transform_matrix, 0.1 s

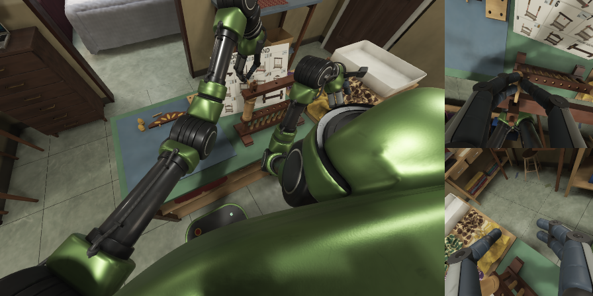R 273 -618 280, -46 -60 -65, -62 75 -25, 58, tips 0 -38 145, 12 37 147, -12 37 147. L 508 -328 314, 0 4 -100, 9 -100 -4, 1, tips 0 11 145, 12 -6 146, -12 -9 146. Base. Head -26 61. Camera 93 -32 673, 43 -21 -88, -43 -90 0
right matrix: -0.638 -0.615 -0.462 0.273 -0.285 0.747 -0.601 -0.618 0.715 -0.252 -0.652 0.280; gripper: 0.058; thumb: 0.000 -0.038 0.145; index: 0.012 0.037 0.147; middle: -0.012 0.037 0.147
left matrix: 0.996 0.086 -0.002 0.508 0.086 -0.995 0.045 -0.328 0.002 -0.045 -0.999 0.314; gripper: 0.001; thumb: 0.000 0.011 0.145; index: 0.012 -0.006 0.146; middle: -0.012 -0.009 0.146
base: 0.000 0.000 0.000
head: -0.449 1.067

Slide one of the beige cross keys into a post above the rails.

right matrix: -0.639 -0.615 -0.461 0.273 -0.284 0.746 -0.602 -0.618 0.715 -0.253 -0.652 0.280; gripper: 0.059; thumb: 0.000 -0.039 0.145; index: 0.012 0.038 0.147; middle: -0.012 0.038 0.147
left matrix: 0.996 0.088 -0.003 0.502 0.088 -0.995 0.045 -0.326 0.001 -0.045 -0.999 0.313; gripper: 0.000; thumb: 0.000 -0.004 0.139; index: 0.012 0.007 0.140; middle: -0.012 0.003 0.141
head: -0.447 1.067
